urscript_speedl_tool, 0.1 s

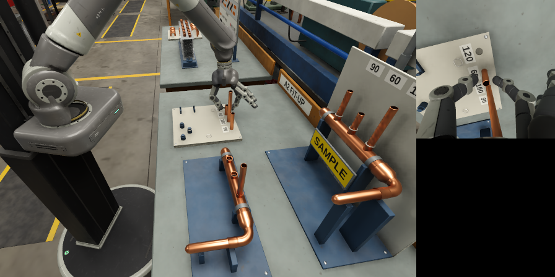R 78 539 844, 9 99 -10, 99 -10 -12, 30, tips 0 -28 176, 30 124 157, 0 25 178, -30 125 157. Camera 587, -1 66 75, 100 1 0

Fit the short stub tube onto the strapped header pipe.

speedl(in_tool([0.002, -0.001, 0.003, 0.00, 0.00, 0.00]), a=5)
rq_move(216)
set_thumb([0.000, 0.049, -0.001])
set_index([0.000, 0.000, 0.000])
set_middle([0.000, -0.048, 0.000])
set_ring([0.000, 0.000, 0.000])
